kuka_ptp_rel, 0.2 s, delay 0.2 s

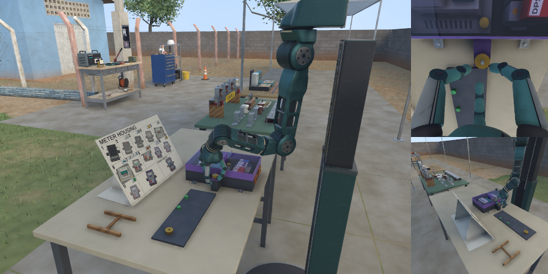R joints -37 -2 114 -42 -94 -125, 363 106 74, 0 -12 -99, -87 49 -6, 40, tips 0 -27 153, 27 15 153, -24 14 152. Torso joints 795. Base. Camera 7 1110 646, 34 -88 -34, -93 -36 0

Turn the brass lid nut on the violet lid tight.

PTP_REL {A1 4.42, A2 0.39, A3 -0.50, A4 1.40, A5 2.75, A6 -3.12}
GRIP(36.9)
SET_index({index_x 1.3, index_y -0.3, index_z 0.6})
